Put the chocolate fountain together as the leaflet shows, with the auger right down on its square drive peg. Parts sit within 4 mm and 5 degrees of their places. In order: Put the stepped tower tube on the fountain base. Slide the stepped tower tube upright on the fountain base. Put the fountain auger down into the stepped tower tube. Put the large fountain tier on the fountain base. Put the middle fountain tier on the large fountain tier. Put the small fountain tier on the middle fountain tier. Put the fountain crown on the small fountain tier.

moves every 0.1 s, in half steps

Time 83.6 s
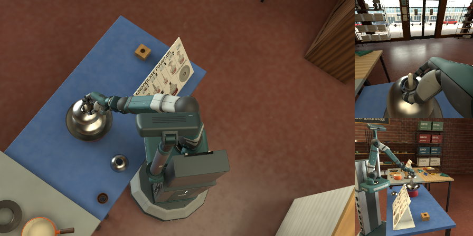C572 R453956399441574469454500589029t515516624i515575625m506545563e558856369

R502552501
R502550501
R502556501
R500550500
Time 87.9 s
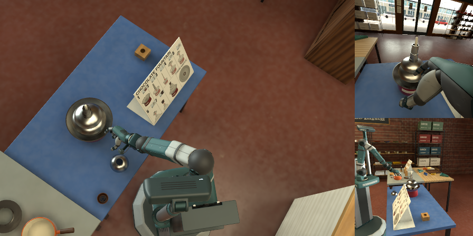C572 R482962358450584479462500593049t515503625i515591626m506543574e572854316

B440500500
B446500500
B453500500
B462500500
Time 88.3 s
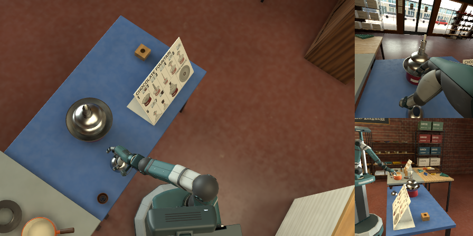C572 R486962336450584479463500593049t515503625i515591626m506543574e575854293

B471500500
B482500500
hold
hold
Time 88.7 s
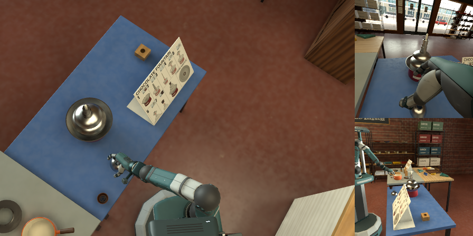C572 R487962330449584480463500593049t515503625i515591626m506543574e576854284

hold
hold
hold
hold
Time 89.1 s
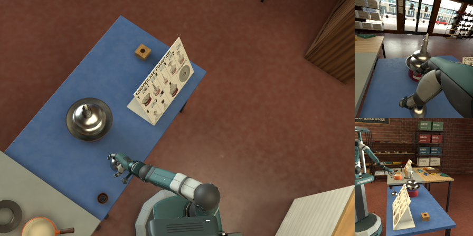C572 R486962330450584479463500593049t515503625i515591626m506543574e576854284

hold
hold
R504522507500502500500
R508548517500504500500
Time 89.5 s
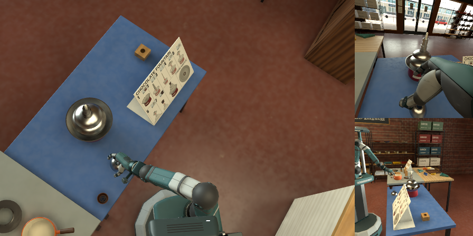C572 R487966331449584480463500593049t515503625i515591626m506543574e575855285

R509570526500506500500
R512582529500508500500
R514590531500508500500
R513590533500508500500
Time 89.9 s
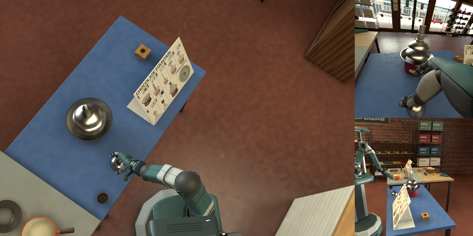C572 R489984337449584482469501595049t515503625i515591626m506543574e560860297

R515590534502508501500
R515590534502508501500
R515590534500508500500
R516586532500508500500
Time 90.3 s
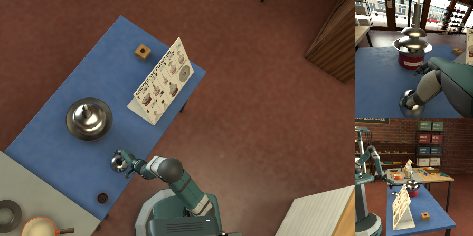C572 R492999344448584486474500597049t515503625i515591626m506543574e545873311

R515572527500508500500
R511554520
R507528512
R505508506502502501500
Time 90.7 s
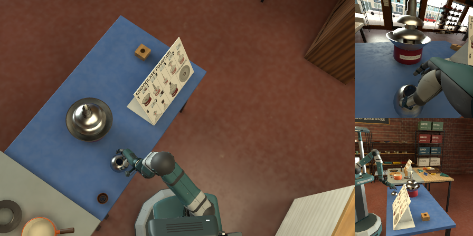C572 R493999348447584487477500597049t515503625i515591626m506543574e539883320

hold
R502500501500500500500
R500502500t501504500i500496500
R502518501
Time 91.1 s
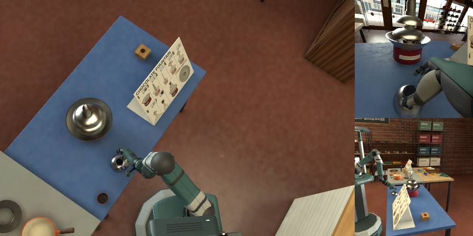C572 R493999348447584488477500597046t515505625i515589626m506543574e539884320

R502536501t500503500i500496500
R501544502t500503500i500496500
R503540503500502500500t500503500i500496500
R504524501t500503500i500496500
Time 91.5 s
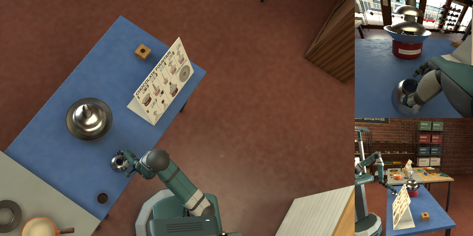C572 R494999348447584488478500598040t515508625i515584626m506543574e535891324

R502508501t500503500i500496500
Rt500503500i500495500
R500500500500500500500t500503500i500495500
Rt500503500i500495500
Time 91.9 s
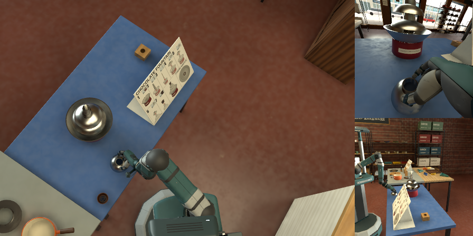C572 R494999348447584488478500598034t515512625i515578626m506543574e534893324

Rt500503500i500495500
Rt500504500i500495500
Rt500504500i500494500
Rt500505500i500494500
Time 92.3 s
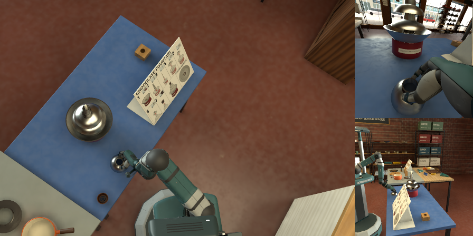C572 R494999348447584488478500598027t515516625i515572626m506543574e534893324

Rt500505500i500494500
Rt500503499i500497499
Rt500507499i500493498m500500498
Rt501511498i501489497m500500497
Rt501512498i501488497m500500497
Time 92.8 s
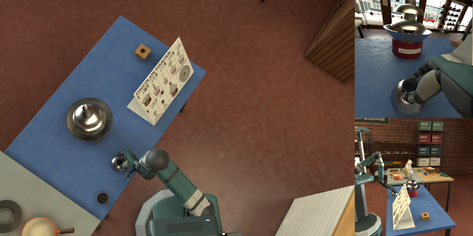C572 R494999348447584488478500598025t515517624i515570625m506544572e534893325

R500498500t501513498i502488497m500500497
R500486500m500500497
R499470502m500500497
R496446505m500500497
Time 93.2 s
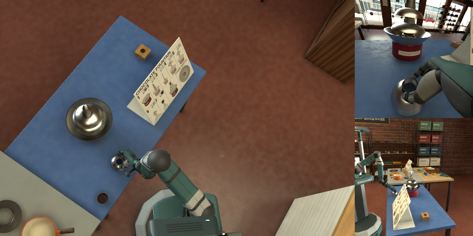C572 R494999348447584488478500598025t515517624i516570625m506544568e536890323

R490426512
R484410520m500500497
R476402526500502500500
R472398531m500500497
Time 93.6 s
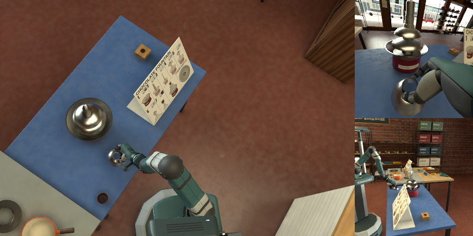C572 R490999353447584488479500598025t515517624i516570625m506544565e546875315

R469398535
R469400535
R468402537i501488498m500501499
R467402536500502500500
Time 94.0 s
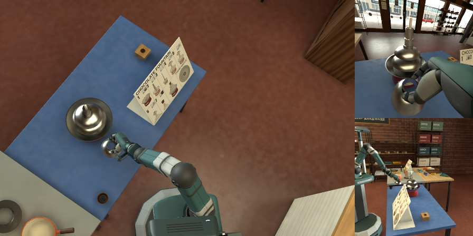C572 R483977361447584489479500598025t515517624i515570625m506544563e557864305

R467400536
R467402536
R467402536
R465402536
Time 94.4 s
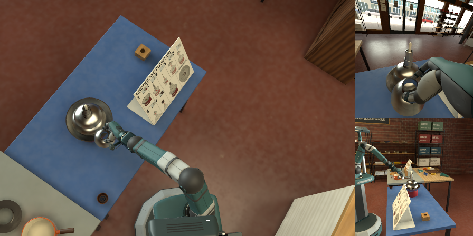C572 R475955369447584489480500598025t515517624i515570626m506545563e563860300

R464402537
R464404539
R462408543
R458414550499502502500
